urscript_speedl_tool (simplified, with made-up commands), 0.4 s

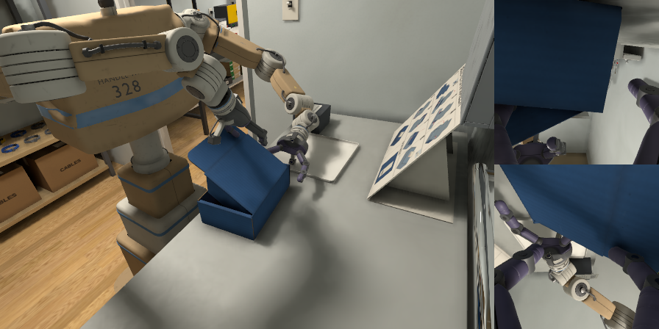R -25 348 664, 30 82 49, -82 -4 57, 70, tips 0 -44 146, 0 43 147. L 48 453 657, -46 16 -88, 89 15 -43, 110, tips 0 64 146, 0 -63 146. Base. Camera 525, -5 54 84, 100 8 0

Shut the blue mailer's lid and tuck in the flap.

right: speedl(in_tool([0.040, -0.022, 0.057, 0.02, -0.01, -0.01]), a=5)
right: rq_move(106)
right: set_thumb([0.000, 0.000, 0.000])
right: set_index([0.000, 0.000, 0.000])
left: speedl(in_tool([0.000, 0.000, 0.000, 0.00, 0.00, 0.00]), a=5)
left: rq_move(34)
left: set_thumb([0.000, 0.000, 0.000])
left: set_index([0.000, 0.000, 0.000])
set_base([0.000, 0.000, 0.000])
